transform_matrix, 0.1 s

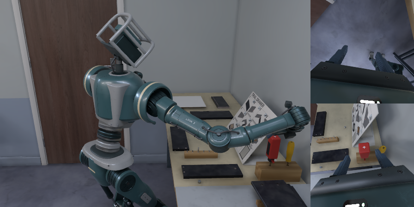R 408 -620 263, 50 49 -71, 77 -62 12, 75. L 502 445 87, -1 -1 -100, -1 -100 1, 84. Base. Camera -713 -1033 829, 64 68 -36, 73 -69 -1
right matrix: 0.385 0.774 0.503 0.408 0.612 -0.622 0.489 -0.620 0.691 0.119 -0.713 0.263; gripper: 0.075
left matrix: 1.000 -0.014 -0.006 0.502 -0.014 -1.000 -0.007 0.445 -0.005 0.007 -1.000 0.087; gripper: 0.084
base: 0.000 0.000 0.000

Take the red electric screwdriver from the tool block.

right matrix: 0.465 0.735 0.493 0.412 0.520 -0.678 0.519 -0.632 0.716 0.015 -0.698 0.223
left matrix: 1.000 -0.014 -0.006 0.502 -0.014 -1.000 -0.007 0.445 -0.006 0.007 -1.000 0.086
